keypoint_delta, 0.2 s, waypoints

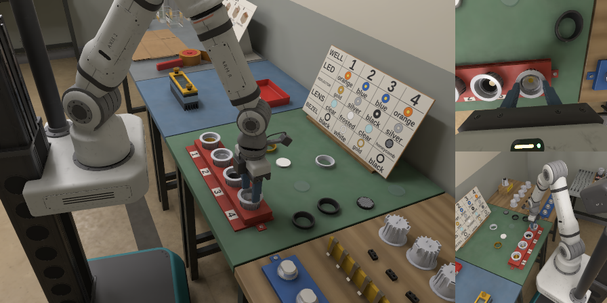R 64 653 742, 0 100 0, 40 0 -92, 48. Base. Camera 727, 0 58 82, 100 -1 0

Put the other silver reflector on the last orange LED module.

R500500500498500505502500496 B500500500
